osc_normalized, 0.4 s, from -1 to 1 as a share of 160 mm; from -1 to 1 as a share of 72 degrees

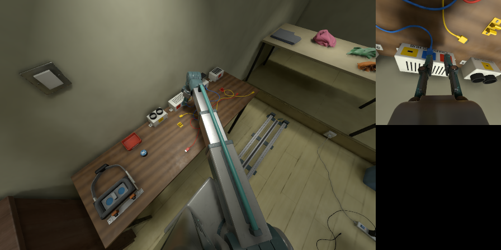R 427 663 91, -7 23 -97, -95 -30 0, 26. Base. Camera 4 218 768, 37 37 -85, 70 -71 0

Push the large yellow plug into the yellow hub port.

[-0.213, -0.085, -0.009, 0.001, -0.003, 0.482, 0.46, 0.000, 0.000, 0.000]
